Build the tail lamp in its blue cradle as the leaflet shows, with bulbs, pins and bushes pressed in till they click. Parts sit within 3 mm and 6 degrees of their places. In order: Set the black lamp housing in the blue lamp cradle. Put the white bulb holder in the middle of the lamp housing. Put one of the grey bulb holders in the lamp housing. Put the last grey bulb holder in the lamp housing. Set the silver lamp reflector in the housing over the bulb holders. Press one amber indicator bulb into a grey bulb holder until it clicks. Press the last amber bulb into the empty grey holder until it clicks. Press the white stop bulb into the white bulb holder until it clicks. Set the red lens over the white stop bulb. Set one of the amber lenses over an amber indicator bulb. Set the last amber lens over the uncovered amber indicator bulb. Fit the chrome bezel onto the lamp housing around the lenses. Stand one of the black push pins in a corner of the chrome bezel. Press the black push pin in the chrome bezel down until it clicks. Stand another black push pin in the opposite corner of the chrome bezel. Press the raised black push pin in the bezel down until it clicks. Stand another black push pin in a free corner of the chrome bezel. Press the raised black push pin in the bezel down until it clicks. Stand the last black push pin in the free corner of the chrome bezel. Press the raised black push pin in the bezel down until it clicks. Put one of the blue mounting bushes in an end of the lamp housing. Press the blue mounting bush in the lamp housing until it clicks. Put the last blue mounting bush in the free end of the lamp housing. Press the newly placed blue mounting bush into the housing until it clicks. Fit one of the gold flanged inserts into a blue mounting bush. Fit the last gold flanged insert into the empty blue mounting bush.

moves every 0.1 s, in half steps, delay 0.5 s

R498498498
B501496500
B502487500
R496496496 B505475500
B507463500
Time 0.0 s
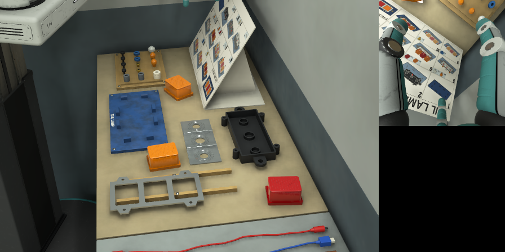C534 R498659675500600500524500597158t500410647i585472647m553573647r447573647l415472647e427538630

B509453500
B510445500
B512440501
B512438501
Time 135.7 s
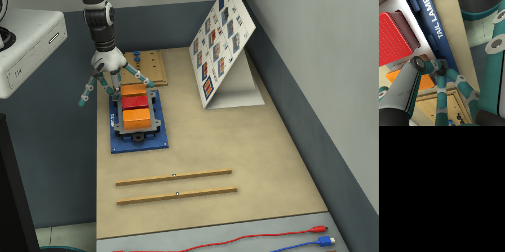C534 R437710607507600500464502593016t500485646i609465633m509513647r490513646l392465633e418549588

R498478498
R498474498i504499496
Rl497499498
hold
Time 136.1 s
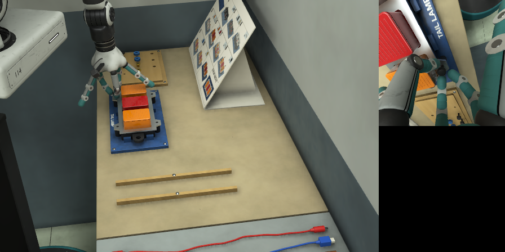C534 R437710607507600500464502593022t500481646i610464632m511516647r488516646l391465633e418549588

Rl497499497
hold
hold
Rt500501500i502499498m499499500r501499500
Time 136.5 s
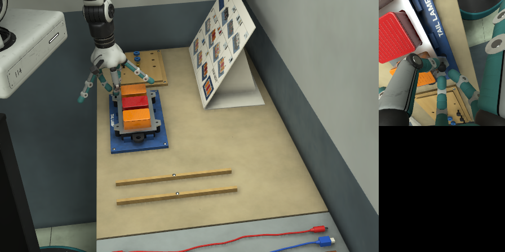C534 R437707607507600500464502593023t500480646i610464632m512516647r488516647l391465632e416546585

Rt500504500m497496500r503496500
Rt500506500
Rt500504500m497496500r503496500
Rt500504500i502499498m497495500r503496500
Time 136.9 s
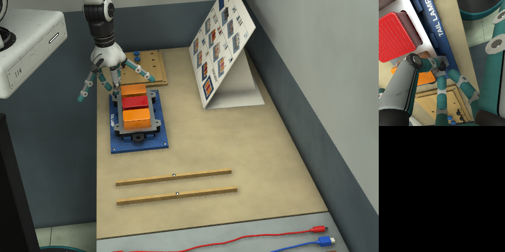C534 R437707607507600500464502593023t500480646i610464631m512516647r488516647l388464629e416546585

Rm498498500
Rt500508496i501500499m495494496r504494496l502500501
Rt500501500i501500499m499498499r501498499l500500499
Rt500501500m498498499r502498499l499500500
Rt500508495i499500500m494493495r507493495l501501502
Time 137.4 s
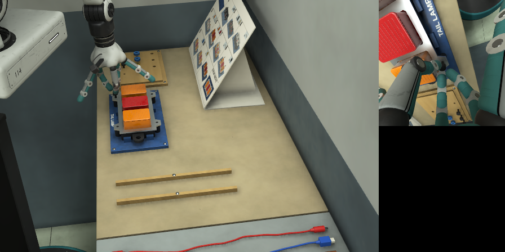C534 R437707607507600500464502593013t500486646i611464631m509512647r491512647l387464629e416546585

Rt500518487i497501503m488486488r512486488l503501503
Rt500497502i503499497m499501501r500502501l500499500
Rt500497502i502499498m499502500r501502500l503501502
R498506498t500497503i500500499m499502501r501502501l504501503
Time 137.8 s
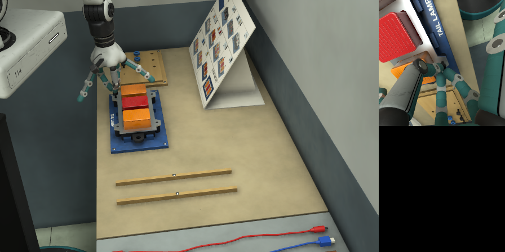C534 R437707607507600500464502593005t500490645i611464631m507508646r493508646l389464630e416546585

R500512498t500502499i497501503m497498498r503498498
R500514498t500509495i494502505m493493495r507493495l506502504
R498514498t500513491i494502505m491490492r509490492l506502505
R498516498t500508495i494502505m494494496r506495496l506502504
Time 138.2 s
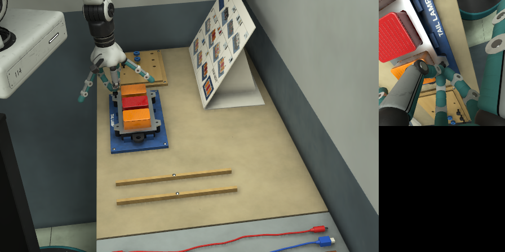C534 R437707607507600500464502593001t500493644i609465632m507506645r493506645l389464631e416546585

R500518498i497501502l506502504
R500520498l506502504
R500520498l507502504
R500518496i497501502r506494496l507502504
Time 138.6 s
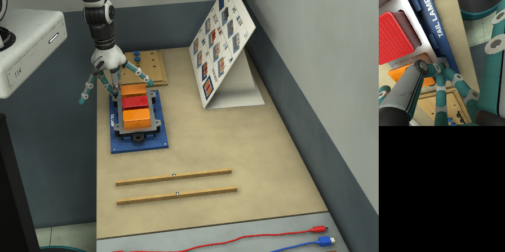C534 R437709607507600500464502593001t500492645i606466635m506506645r494506645l395466636e417547587

R502516496500500500500i496501503m493494495r507494495
R502508496t500509494l507502504
R502498496i499500501
R500490496i502500499
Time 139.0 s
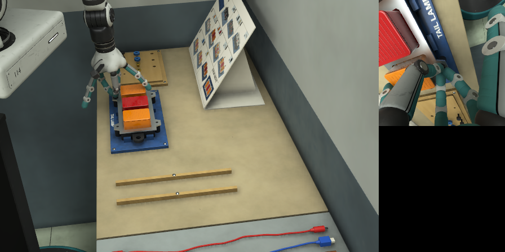C534 R437711607507600500464502593001t500492645i600467640m506506645r493506645l402468640e418550588

R500486496
R498488496t500506497m493494495l507502504
Rt500506496m493494495
hold
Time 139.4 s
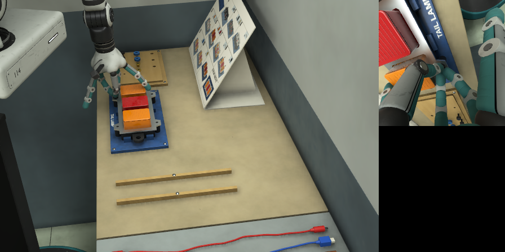C534 R437711607507600500464502593001t500492645i597468642m507506645r494506645l403468641e418549588

Rt500506496l504501502
R498496498t500505497m494495496r506495496l503501501
R498482498t500501499i504498497m496499498r503499498l498499499
R498466500t500492501i508497494m501506500r498506500l491497494
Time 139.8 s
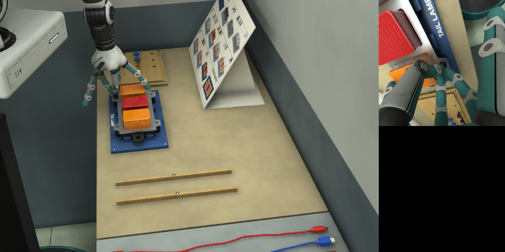C534 R437709607507600500464502593000t500494643i599468641m506505645r494505645l406469643e418548587

R499460514t500487503m505511502r495510502l484495489
R498464534t500488503i510497491r495510502l485495489
R498476564500500504500l488496491
R501490586498500506500i507498494
R501500596498498506500i506498494
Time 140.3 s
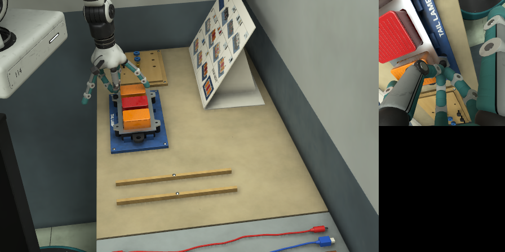C534 R437706607507600500464502593001t500492643i603467638m507506645r493506644l404469642e416545585

R500506600498498506500i504499496
R500508600498500508500i503499497
R500510600498500508500i502499498
R502510600500500508500
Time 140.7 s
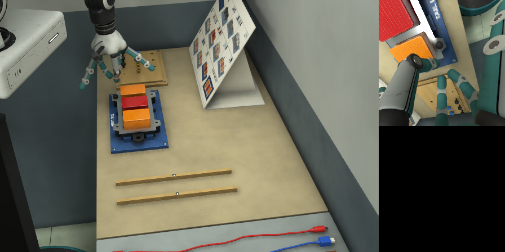C534 R437701617505600500464502593022t500481646i608465633m511515647r489515646l389464631e412543585

R502514598500500506500i503499497
R501520590500498506500
R500526580
R499530554500500502500
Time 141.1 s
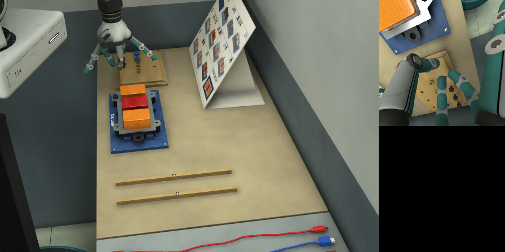C534 R437702639500600497463503593023t500480646i610464632m512516647r488516646l387463629e411550594

R500528528
R501516510
R500504500502500500500
hold
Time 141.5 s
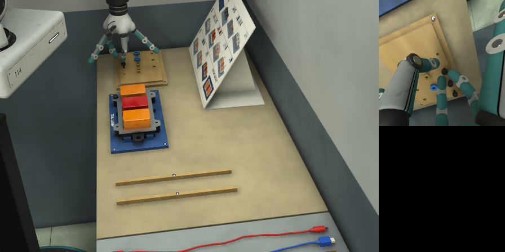C534 R437706660496600495462503593023t500480646i611464631m512516647r488516646l387463629e411562604

hold
hold
hold
R498510498
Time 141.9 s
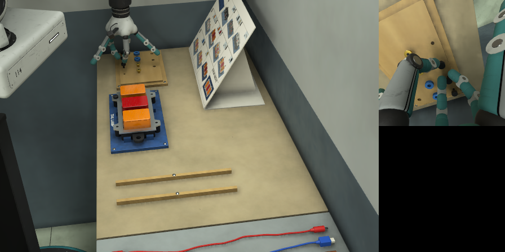C534 R437711666495600495463503593023t500480646i611464631m512516647r488516646l387463629e412571608

R498520498
R500524498
R500518500
R500508500
hold
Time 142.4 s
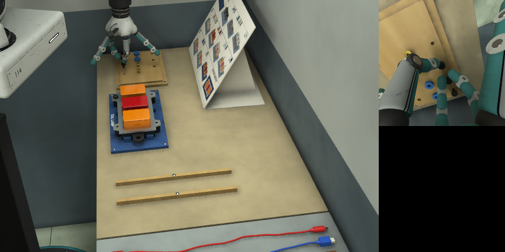C534 R437711666495600495462502593023t500480646i611464631m512516647r488516646l387463629e412571608

hold
Rt500501500i502499498m499498499r501499500
Rt500504500m497496499r503496500
Rm497496500
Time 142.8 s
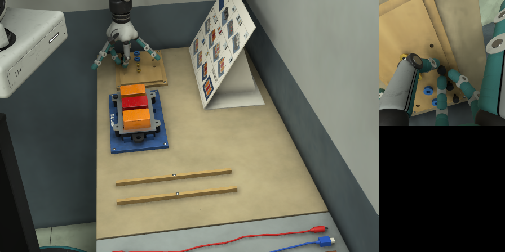C534 R437716666495600495462502593023t500480646i611464631m512516647r488516646l387463629e412575610

Rt500501500m500499500r500499500
Rt500502499i499500500m499498499r501498499l502501501
Rt500501500i501500499m499499500r501499500l500501500
Rt500501500i501500499m499499500r501499500
Rt500501500i501500499l502500502
R498496498m499499499r501498499l504501503
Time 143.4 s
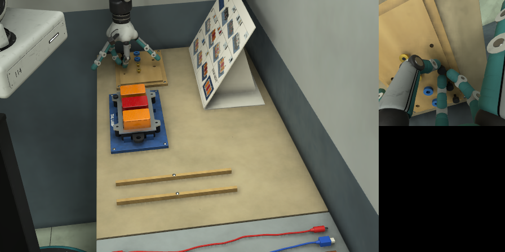C534 R437716666495600495462502593016t500484646i612463630m509513647r491513647l387463629e412575610

R498486496i499500500l505501504
R500470494l504501503
R507454476500504500500t500502499l502501502
R515446453500508500500r501499500l502501502
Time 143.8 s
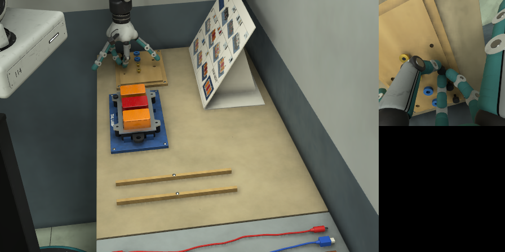C534 R437716666495600495462502593014t500485646i610464632m509512646r491512647l388464630e412575610

R524450425500512500500i504499497
R531462408500514500500
R534474398500518500500m499499500r501499499
R534482396500520500500
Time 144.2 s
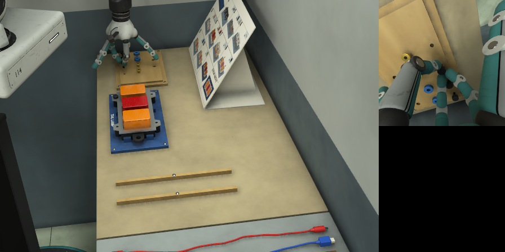C534 R437712665495600496463502593013t500485646i605466636m509511646r491512646l393465634e412570607

R534486396500520500500
R534488396498522500500
R534490394498524500500
R534490394500524500500
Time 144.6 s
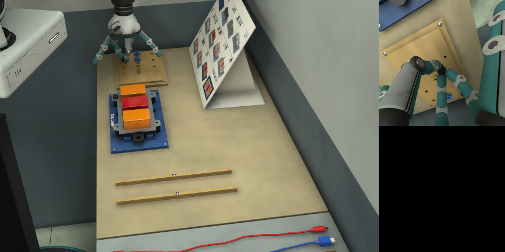C534 R443703649495600497472502596013t500485646i608465634m509512646r491512647l394466635e416557597

R534492396500524500500
R534492396498522500500
R534494396498522500500
R532496394498522500500
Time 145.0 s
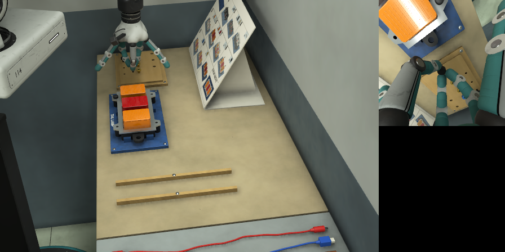C534 R450700629494600498486502599013t500485646i609465633m509512647r492512646l394466635e420551588

R532500394498520500500
R534506396498518500500
R531518404500516500500
R527530415500512498500
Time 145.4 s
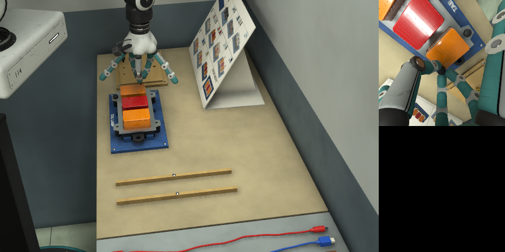C534 R459699604493600499505501600013t500485646i609465633m509512647r492512646l394466635e428545573

R515536443498508498500
R506534472
R500522492
R498506498
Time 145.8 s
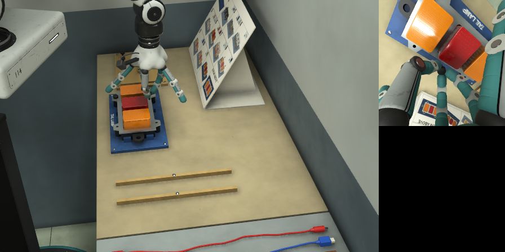C534 R467700581493600500520502598013t500485646i609465633m509512647r492512646l394466635e435545561

hold
hold
R498504500
R496510500
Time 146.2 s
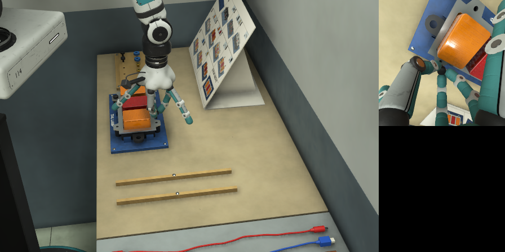C534 R471707571493600500525502597013t500485646i609465633m509512647r492512646l394466635e440549558

R496512500
R498508498
hold
R498500498
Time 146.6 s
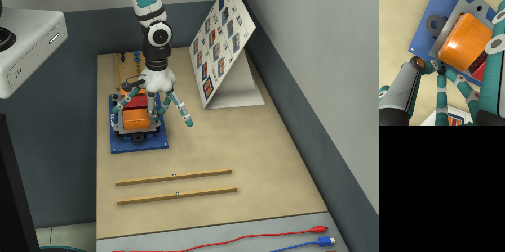C534 R471708571493600500525502597013t500485646i609465633m509512647r492512646l394466635e441550558

hold
Rt500501500m499498499
hold
Rt500501500m500499500
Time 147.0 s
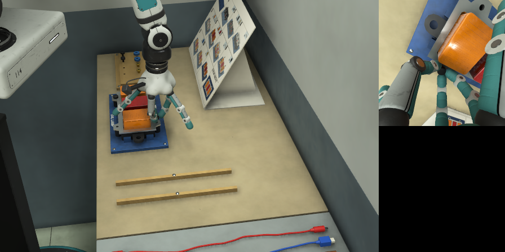C534 R471710571493600500525502597013t500485646i609465633m509512646r492512646l394466635e442552559

Rt500500499m500501500r500501500
Rt500499499r499501500
Rm501501500r499501500
Rt500498500m501502500r499501500
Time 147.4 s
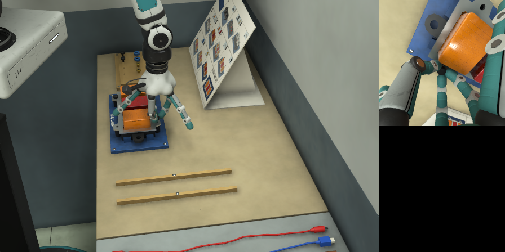C534 R471710571493600500525502597013t500485646i609465633m508511646r492512646l394466635e442552559

Rt500497500m502503500r498503500
Rt500497501i501500499m502503500r498503500l498499498
Ri503499498m502503500l495498496
Ri503499497l494498495
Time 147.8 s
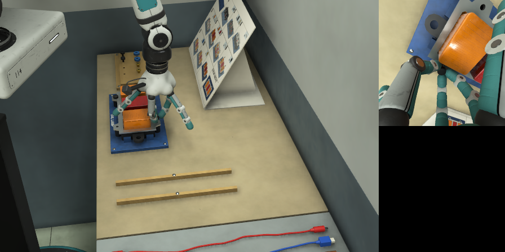C534 R471710571493600500525502597014t500484645i609465633m509512647r491512646l394466635e442552559

R498496498t500499500i503499497
R498486498i503499497l498499498
R496478498r499501500
R496482500l499500499
Rl499500499
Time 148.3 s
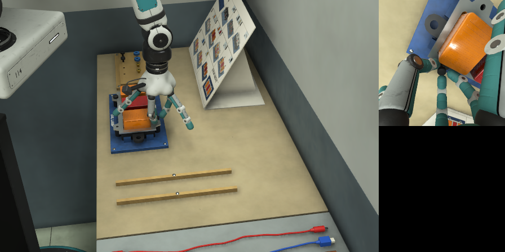C534 R471710571493600500525502597022t500481646i609465632m511515646r489515646l391464632e442552559

hold
hold
Rt500501500m499499500r500499500
R498498498t500504500m497496500r503496500
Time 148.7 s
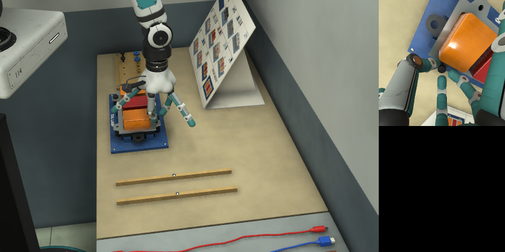C534 R470707571493600500525502597023t500480646i613463629m512516646r489516646l388463630e440549558

Rt500508500r505494500
Rt500504500m497496500r503497500
Rt500504500m497496500r503496500
Rt500503500m497496500r502496500
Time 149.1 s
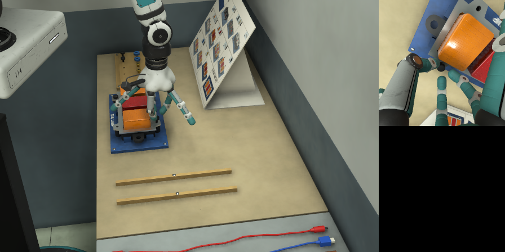C534 R470707571493600500525502597024t500480646i613463629m512516646r488516646l387463629e440549558

Rt500507497i498501502m496495497r504494497l502501502
Rt500501500i500500501m499499500r501499500l499500500
R498500498t500503498m497496498r503497498l500500501
R498506498t500510494i496501503m493491494r507491494l504501503
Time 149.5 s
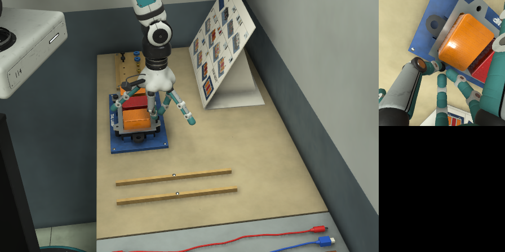C534 R471707571493600500525502597013t500486646i613463629m509512647r492512646l387463629e440549558

R498510498t500499500i499500500m498499499r502499499l501500500
R498512500t500504498i499500500m495496497r505496497l502501502
R496516500t500506496i499500501m494494495r506495495l505502504
R496518498t500508495i496501503m493493494r507493494
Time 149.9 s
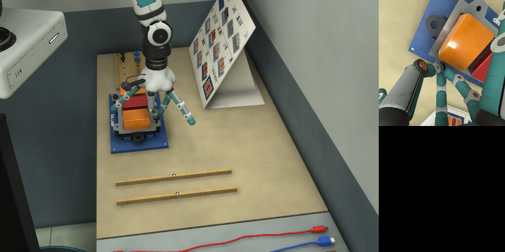C534 R471707571493600500525502597005t500491645i613463629m507508646r493508646l387464629e440549558

R496516498i496502503r507494495l506502505
R496520498i496502503l506502504
R496522498t500508495i494502504m492492493r508492493l506502504
Ri494502504l507502504
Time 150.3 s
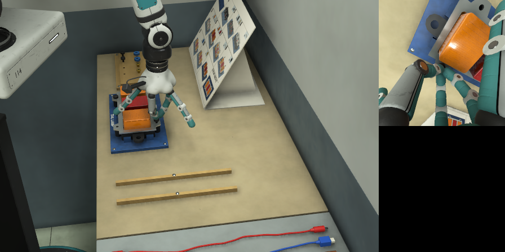C534 R471709571493600500525502597000t500494643i607465634m506506645r494506645l390464631e441551558

Rt500509495i494502504m491491493r509491493l507502504
R496508496t500510494m490490492r509490492l506502504
R496498496l505501503
R496490496l505501503
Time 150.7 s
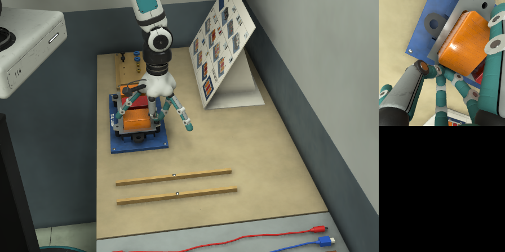C534 R471711571494600500525502597000t500496642i602467638m507505645r494506645l398467637e443553559

R496486496t500508495m491491493r508491493l505502503
R496488498t500506496m493493494r507493494
Rt500506496l502501501
Rt500494504i517494487m500503501r500503502l477492484
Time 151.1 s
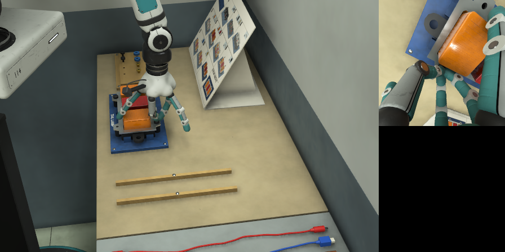C534 R471711571493600500525502597000t500496642i599468640m506506645r494506645l406470642e443553559

Ri516494487l477492484
R498496498t500492503i514495489m501505501r499505501
R498480498t500491501m503506500r497506500
R496464502t500490500m504508500r495508500
